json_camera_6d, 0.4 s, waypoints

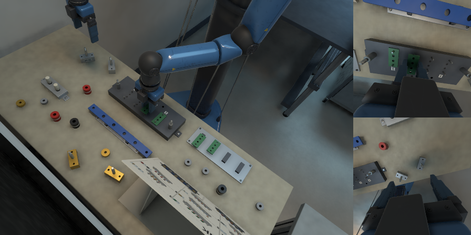R -345 -328 877, -13 53 84, -72 -63 29, 94. L -107 -43 874, -13 53 84, -77 -58 25, 27. Base. Camera 1588, 13 -53 -84
{"right": {"position": [-0.345, -0.328, 0.877], "rotation": [-0.686, 0.563, -0.461, -0.716, -0.635, 0.291], "gripper": 0.094}, "left": {"position": [-0.107, -0.043, 0.874], "rotation": [-0.619, 0.617, -0.485, -0.774, -0.583, 0.246], "gripper": 0.027}, "base": [0.000, 0.000, 0.000]}

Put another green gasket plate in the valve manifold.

{"right": {"position": [-0.345, -0.328, 0.877], "rotation": [-0.686, 0.563, -0.461, -0.716, -0.635, 0.290], "gripper": 0.094}, "left": {"position": [-0.108, -0.034, 0.889], "rotation": [-0.619, 0.616, -0.486, -0.774, -0.583, 0.247], "gripper": 0.017}, "base": [0.000, 0.000, 0.000]}
